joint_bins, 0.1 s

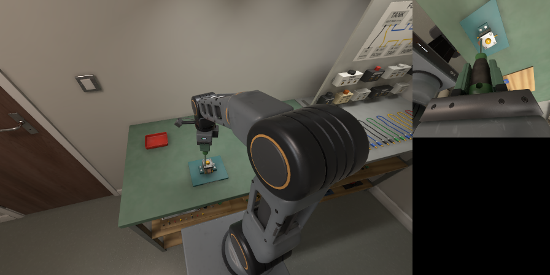R joints -7 1 119 0 60 -64, 411 44 237, 0 0 -100, 95 -32 0, 31. Torso joints 567. Base. Head -15 47. Camera 17 146 714, 66 -18 -73, -26 -97 0

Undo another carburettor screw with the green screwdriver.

128 128 128 128 128 174 63 128 128 128 128 128 128
